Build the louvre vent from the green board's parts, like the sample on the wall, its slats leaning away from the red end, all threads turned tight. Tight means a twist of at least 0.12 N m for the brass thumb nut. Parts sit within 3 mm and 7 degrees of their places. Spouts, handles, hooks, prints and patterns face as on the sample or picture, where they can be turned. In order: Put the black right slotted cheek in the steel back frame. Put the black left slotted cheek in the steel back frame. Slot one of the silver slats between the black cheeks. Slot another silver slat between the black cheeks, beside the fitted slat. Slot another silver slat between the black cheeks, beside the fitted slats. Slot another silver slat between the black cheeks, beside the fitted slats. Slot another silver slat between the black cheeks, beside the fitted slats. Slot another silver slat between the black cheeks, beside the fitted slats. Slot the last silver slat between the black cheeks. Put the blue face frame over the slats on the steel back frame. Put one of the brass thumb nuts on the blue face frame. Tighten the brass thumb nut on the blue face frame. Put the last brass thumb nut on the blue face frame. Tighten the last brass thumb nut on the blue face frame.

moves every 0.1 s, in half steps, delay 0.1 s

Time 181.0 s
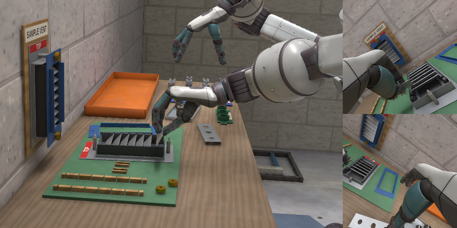C516 R527564650499600500400499502119t521486652i530630654m506630655e582540757 L501602589441580492581559500000t521452653i530434654m506433654e610529499

L524512585498498527500
L517520565497498521500
L510526538497498513500
L503530518
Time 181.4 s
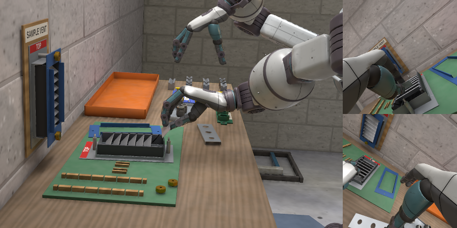C516 R527564650499600500400499502119t521486652i530630654m506630655e582540757 L504605601431571490572570500000t521452653i530434654m506433654e596532509

L500524506
L500512500500500500500
hold
hold
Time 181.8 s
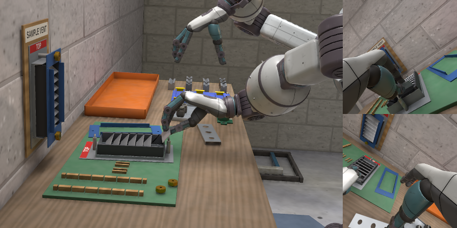C516 R527564650499600500400499502119t521486652i530630654m506630655e582540757 L504608601431571490572570500000t521452653i530434654m506433654e594533510

hold
L499502502500498503500
L496506502500496503500
L493508502500496503500
L493508502e489516506
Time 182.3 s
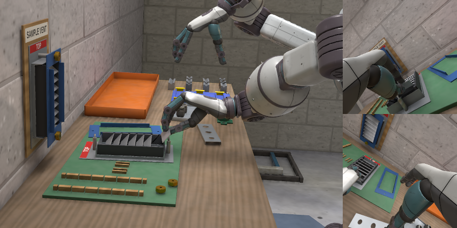C516 R527564650499600500400499502119t521486652i530630654m506630655e582540757 L503608601430570489571571501000t521452653i530434654m506433654e592534512

L493508502e494522495
L495508503t502490497m500503498e494526495
L495508503e495522493
L493508499503502500500
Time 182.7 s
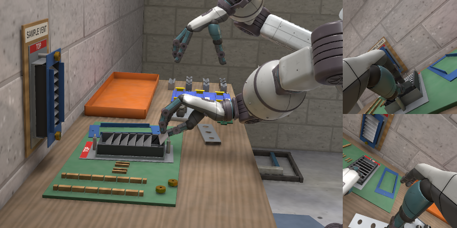C516 R527564650499600500400499502119t521486652i530630654m506630655e582540757 L502610602429570488570571502000t522452653i530434654m506433654e591539511

L494506498506504500500
L497504495507506501500
L497504495507508501500
L497504495507506501500
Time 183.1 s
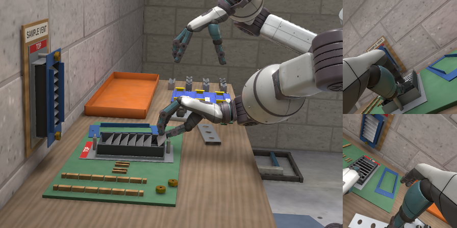C516 R527564650499600500400499502119t521486652i530630654m506630655e582540757 L501612602429570494570571502000t522452653i530434654m506433654e593541507

L497504497
hold
L499500502
hold
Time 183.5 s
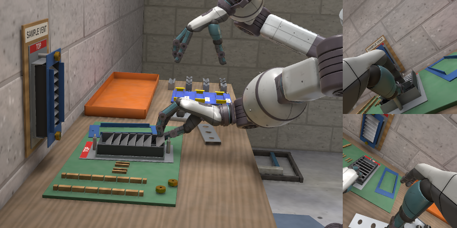C516 R527564650499600500400499502119t521486652i530630654m506630655e582540757 L500612601429570496570571502000t522452653i530434654m506433654e594542506

Lt502491498
Lt501496499i500503499m500501500
Lt500500499i500499500m500499500
L500498500t500501500
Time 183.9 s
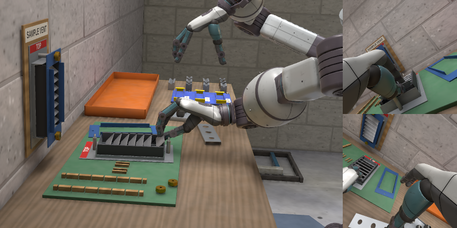C516 R527564650499600500400499502119t521486652i530630654m506630655e582540757 L500612601429570496570571502000t522453653i530434655m506433654e594542506

Li500499500
Lt500501500i500499500m500499500
Lt500502500i500498500m500498500
Lt500504500i500496500m500496500
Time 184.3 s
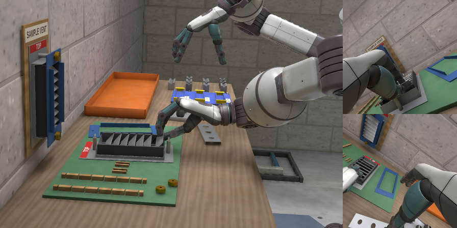C516 R527564650499600500400499502119t521486652i530630654m506630655e582540757 L500612601429570496570571502002t522454653i530432655m506432654e594542506

Lt500503500
Li500496500m500497500
hold
L497500500
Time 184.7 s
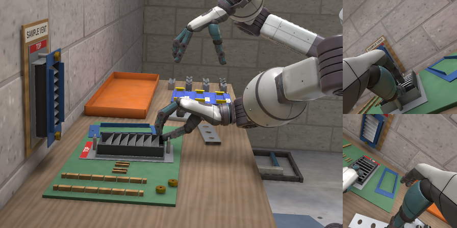C516 R527564650499600500400499502119t521486652i530630654m506630655e582540757 L500612601429570496570571502008t521456653i530428654m506428654e594542506

L494496500t500501500
hold
Lm500499500
hold
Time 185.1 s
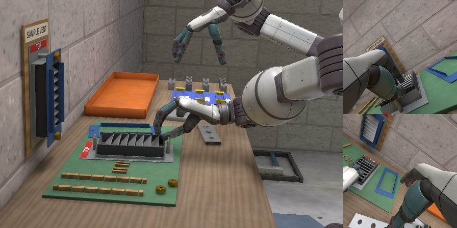C516 R527564650499600500400499502119t521486652i530630654m506630655e582540757 L499611601429570496570571502010t521457653i530427654m506427654e594542506

hold
R496506499500494500500 L506484500i500499500
R489512498500486500500 L513468498500502500500t500503500i500497500m500498500
R483518498500478500500 L523452488498508496500t500506500i500494500m500494500
R479520497500472500500 L529448472495512490500t500509500i500491500m500491500
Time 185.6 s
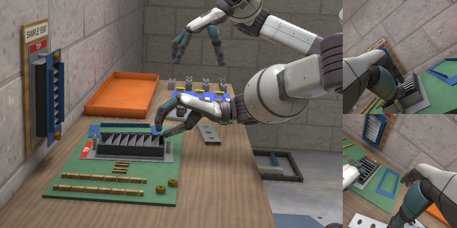C516 R525566649500600500400500495119t521486652i530630654m506630655e582543758 L501607601429570497570571501013t521459653i530425654m506425654e599539503

R474526496500468500500 L529460454493520486500t500511500i500490500m500489500
R473530495499466502500 L523482440492526482500t500510500i500491500m500491500
R471532493499464502500e501534514 L518496436490530481500i500494500
R470530495500462500500 L515498437490530481500
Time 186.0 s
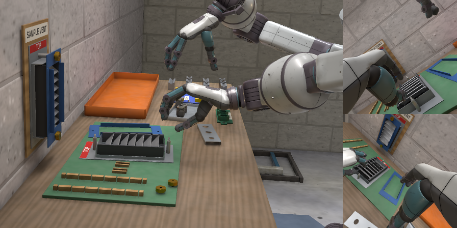C516 R520572648499600500404499471119t521486652i530630654m506630655e581550761 L507600591437578503577563486036t521471653i530414654m506413654e620538489

R470530498498464499500 L517496438491530479500
R471532496498464499500 L517496438491530479500
R473528498499466502500 L515496444492528482500e566472486
R474526496499470502500 L513498448493524483500e550440506
